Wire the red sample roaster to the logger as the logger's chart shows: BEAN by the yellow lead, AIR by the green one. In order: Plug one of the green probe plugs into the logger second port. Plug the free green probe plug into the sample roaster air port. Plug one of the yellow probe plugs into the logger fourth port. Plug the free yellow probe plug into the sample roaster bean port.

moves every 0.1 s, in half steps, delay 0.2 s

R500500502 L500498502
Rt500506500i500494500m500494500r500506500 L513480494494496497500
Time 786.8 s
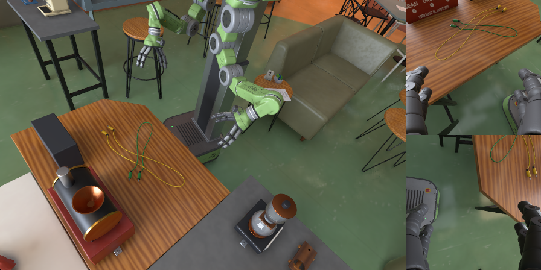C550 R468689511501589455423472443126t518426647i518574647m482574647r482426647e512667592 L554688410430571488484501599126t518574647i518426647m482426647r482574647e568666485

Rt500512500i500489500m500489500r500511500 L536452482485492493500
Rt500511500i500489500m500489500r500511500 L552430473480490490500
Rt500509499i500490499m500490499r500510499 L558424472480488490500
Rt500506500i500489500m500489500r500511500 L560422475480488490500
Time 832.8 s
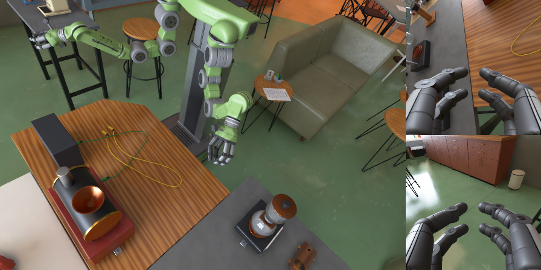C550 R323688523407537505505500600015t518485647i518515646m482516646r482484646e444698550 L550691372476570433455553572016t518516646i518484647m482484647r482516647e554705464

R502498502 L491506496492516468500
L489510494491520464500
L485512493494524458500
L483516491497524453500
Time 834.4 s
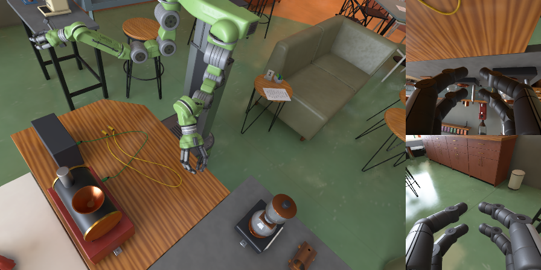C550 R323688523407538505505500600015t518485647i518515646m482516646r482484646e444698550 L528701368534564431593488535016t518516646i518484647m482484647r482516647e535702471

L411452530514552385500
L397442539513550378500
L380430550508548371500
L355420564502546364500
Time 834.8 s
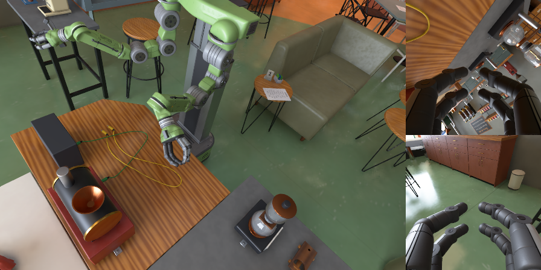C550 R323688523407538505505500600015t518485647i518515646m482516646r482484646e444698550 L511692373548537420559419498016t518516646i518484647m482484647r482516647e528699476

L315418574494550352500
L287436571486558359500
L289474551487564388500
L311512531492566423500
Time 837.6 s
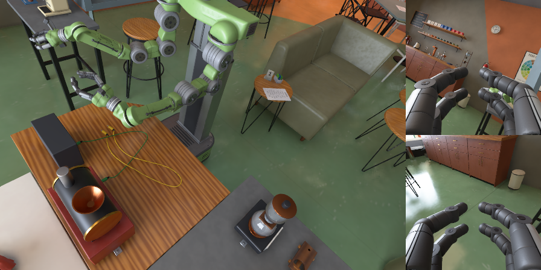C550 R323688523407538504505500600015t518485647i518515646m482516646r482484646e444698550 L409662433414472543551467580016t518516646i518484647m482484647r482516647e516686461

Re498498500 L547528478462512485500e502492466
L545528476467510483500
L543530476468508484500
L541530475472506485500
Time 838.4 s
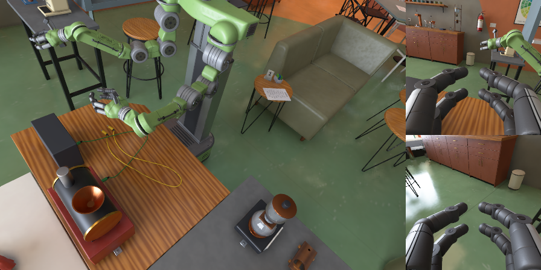C550 R323688523407538504505500600015t518485647i518515646m482516646r482484646e444698550 L427675423420515558558494582016t518516646i518484647m482484647r482516647e519681450

L524516482486502489500
L519512485489502492500
L516508491493500495500
L511504496494500497500
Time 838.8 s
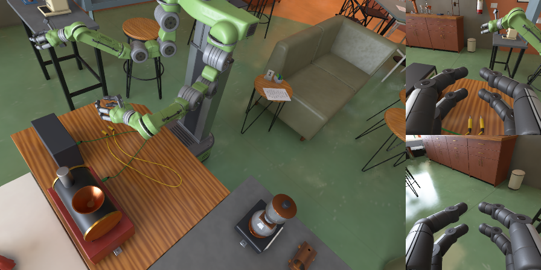C550 R323688523407538505505500600015t518485647i518515646m482516646r482484646e444698550 L433680419422528557559499581016t518516646i518484647m482484647r482516647e520679448

L504502499
L502498500
hold
hold
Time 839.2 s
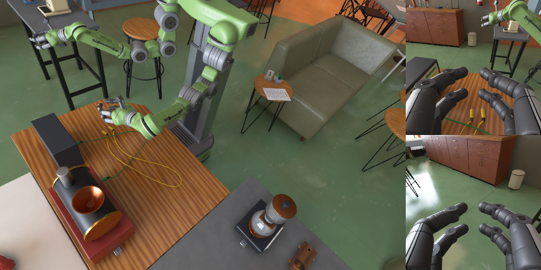C550 R323688523407538505505500600015t518485647i518515646m482516646r482484646e444698550 L434681417423531556559500581016t518516646i518484647m482484647r482516647e520679448

L502524502
L502548502
L502566502
L502572500
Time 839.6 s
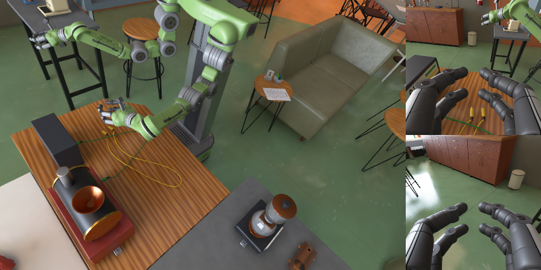C550 R323688523407538505505500600015t518485647i518515646m482516646r482484646e444698550 L434686417423531556559500581016t518516646i518484647m482484647r482516647e521681448

L502580500
L502578500
L502578502
L502576502
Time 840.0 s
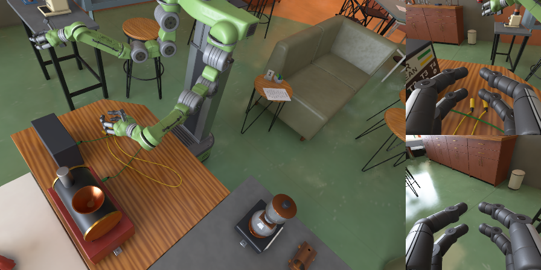C550 R323688523407538505505500600015t518485647i518515646m482516646r482484646e444698550 L434702417423531556559500581016t518516646i518484647m482484647r482516647e521688449

L502570502500500498500
L502560500
L502534500
hold
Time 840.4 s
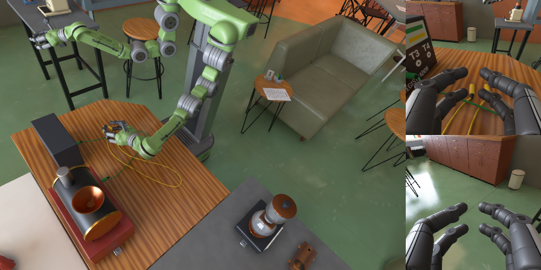C550 R323688523407538505505500600015t518485647i518515646m482516646r482484646e444698550 L434717417423531556559499581016t518516646i518484647m482484647r482516647e521693449

hold
hold
L492508509
L481520515
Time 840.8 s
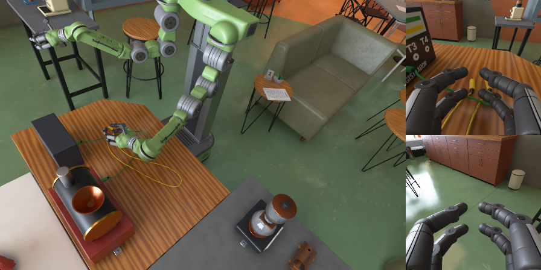C550 R323688523407538505505500600015t518485647i518515646m482516646r482484646e444698550 L434719417423531556559499581016t518516646i518484647m482484647r482516647e521694449

L474530519500500502500
L472534521
L478534518
L488526510
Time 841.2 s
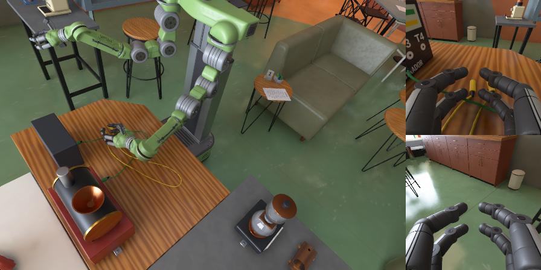C550 R323688523407538505505500600015t518485647i518515646m482516646r482484646e444698550 L429725421423531556559500581016t518516646i518484647m482484647r482516647e519696450

L497518504
L499512504
L502508502
L502506502
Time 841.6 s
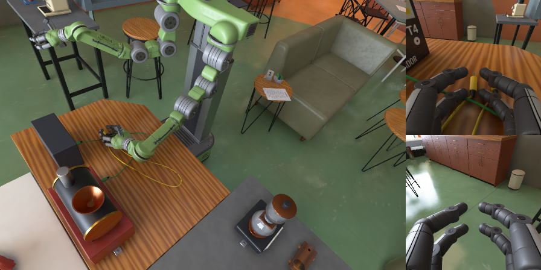C550 R323688523407538505505500600015t518485647i518515646m482516646r482484646e444698550 L427729422423531556559500581016t518516646i518484647m482484647r482516647e518698450

hold
hold
hold
L502504502500510498500
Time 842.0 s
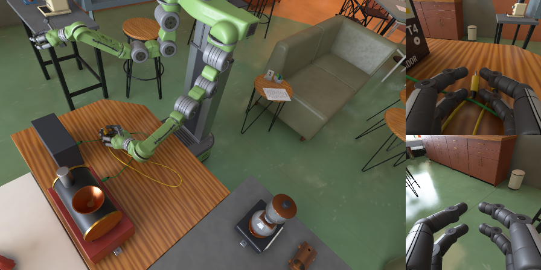C550 R323688523407538504505500600015t518485647i518515646m482516646r482484646e444698550 L427729422423531556559501581016t518516646i518484647m482485646r482516647e518698450

L499502504500520498500t500498500i500503500m500503500r500497500
L499500504502518500500t500496500i500505500m500505500r500495500
L502500502502508500500t500496500i500505500r500494500
Lt500496500i500505500m500505500r500494500
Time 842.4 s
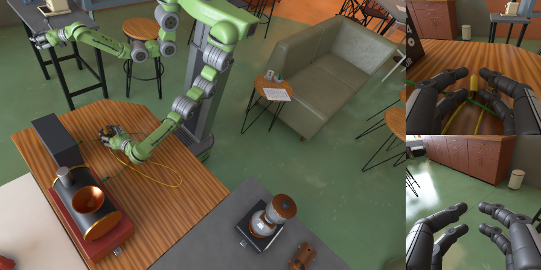C550 R323688523407538505505500600015t518485647i518515646m482516646r482484646e444698550 L427729422428531563566501575012t518514646i518487647m482486647r482514647e514694445

Lt500496501i500506500m500506500r500494500
Lt500496500i500506500m500507499r500496499
Lt500495500i500506500m500503499r500499499
Lt500494500i500506500
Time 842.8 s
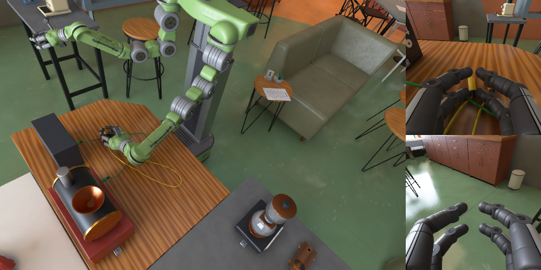C550 R323688523407537505505500600015t518485647i518515646m482516646r482484646e444698550 L427729422429531563567501575000t518509647i518493647m482487648r482510648e514694445

Li500506499
Lt500493499
Lt500487494i500519491m500518493r500483493
Lt500474483i500538474m500538477r500464478
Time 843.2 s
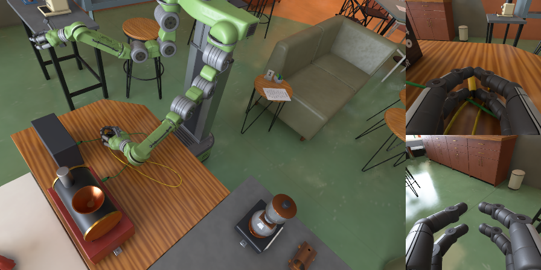C550 R323688523407538505505500600015t518485647i518515646m482516646r482484646e444698550 L427729422429531563567501575000t518506648i518494649m482487648r482510647e514694445

Lt500462470i500551452m500551457r500451458
Lt500466475i500548458m500545464r500456465
Lt500467475i500549457m500546463r500456464
Lt500467475i500550456m500547462r500455463
